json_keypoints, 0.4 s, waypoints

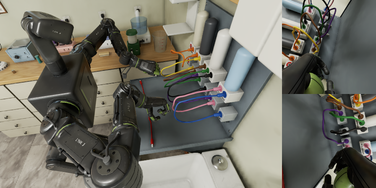R 418 -161 110, 30 -42 -86, 87 49 6, 6, tips 17 32 106, 18 63 108, 7 43 74, -10 40 66, -21 39 59. L 459 187 67, 58 20 -79, -65 69 -31, 6, tips 17 -32 106, 18 -63 108, 6 -43 74, -10 -41 66, -22 -40 59. Base. Camera 329 -544 676, 2 70 -72, 99 -12 -9
{"right": {"points": [382.2, -111.0, 213.0, 406.9, -167.8, 109.4, 429.5, -154.9, 111.0], "thumb": [17.4, 31.7, 106.2], "index": [17.7, 62.5, 108.1], "middle": [6.6, 43.0, 74.3], "ring": [-10.1, 40.1, 66.3], "little": [-21.3, 39.3, 59.5]}, "left": {"points": [389.1, 162.5, 160.9, 450.7, 195.8, 62.5, 467.9, 177.7, 70.6], "thumb": [17.3, -31.8, 106.3], "index": [17.7, -62.8, 108.0], "middle": [6.1, -43.2, 74.1], "ring": [-9.7, -40.7, 65.5], "little": [-21.7, -39.5, 59.2]}, "base": [0.0, 0.0, 0.000]}

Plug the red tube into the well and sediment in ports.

{"right": {"points": [383.0, -137.9, 153.7, 379.4, -204.0, 52.8, 404.6, -197.7, 51.1], "thumb": [17.3, 31.4, 106.6], "index": [17.7, 62.8, 108.0], "middle": [6.6, 43.2, 74.7], "ring": [-10.1, 40.2, 66.1], "little": [-21.0, 39.3, 59.5]}, "left": {"points": [391.8, 134.1, 150.4, 416.5, 202.1, 53.8, 440.2, 191.4, 55.8], "thumb": [17.3, -31.2, 106.2], "index": [17.5, -62.7, 107.8], "middle": [5.7, -43.7, 73.9], "ring": [-9.8, -40.8, 64.7], "little": [-21.3, -39.6, 58.5]}, "base": [-0.2, -0.1, 0.000]}
